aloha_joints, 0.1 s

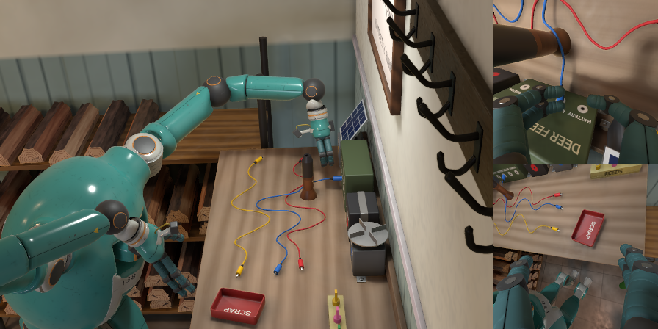R joints 10 126 45 138 121 -47 136, 361 -122 173, 36 46 -81, 47 -84 -26, 126, tips 0 -75 146, 12 74 147, -12 74 147. L joints 91 99 -70 70 122 -78 -75, 531 527 64, 24 -29 -93, -34 87 -36, 29, tips 0 24 129, 12 -22 130, -12 -22 131. Torso joints 410. Base. Camera 975 -1133 1141, -33 78 -52, 93 35 -8
[1.588, 1.736, -1.224, 1.230, 2.130, -1.357, -1.314, 0.23, 0.000, 0.024, 0.129, 0.012, -0.022, 0.130, -0.012, -0.022, 0.131, 0.170, 2.201, 0.785, 2.408, 2.114, -0.822, 2.380, 1.00, 0.000, -0.075, 0.146, 0.012, 0.074, 0.147, -0.012, 0.074, 0.147, 0.410, 0.000, 0.000, 0.000]

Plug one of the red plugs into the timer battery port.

[1.573, 1.851, -1.239, 1.368, 2.010, -1.329, -1.016, 0.23, 0.000, 0.024, 0.130, 0.012, -0.022, 0.130, -0.012, -0.023, 0.131, 0.169, 2.201, 0.785, 2.407, 2.114, -0.821, 2.379, 1.00, 0.000, -0.075, 0.146, 0.012, 0.074, 0.147, -0.012, 0.074, 0.147, 0.410, 0.000, 0.000, 0.000]
